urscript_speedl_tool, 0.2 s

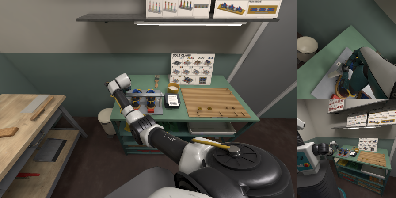R -180 565 612, -4 100 -1, -16 0 99, 8, tips 17 30 107, 18 63 108, 6 45 63, -10 43 56, -22 42 51. Base. Head -30 45. Camera 710, 0 71 71, 100 0 0

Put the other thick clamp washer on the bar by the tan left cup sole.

speedl(in_tool([0.000, 0.000, 0.000, 0.00, 0.00, 0.00]), a=5)
rq_move(255)
set_thumb([0.000, 0.000, 0.000])
set_index([0.000, 0.000, 0.000])
set_middle([0.000, 0.000, 0.000])
set_ring([0.000, 0.000, 0.000])
set_little([0.000, 0.000, 0.000])
set_base([0.000, 0.000, 0.00])
set_head([0.00, 0.00])
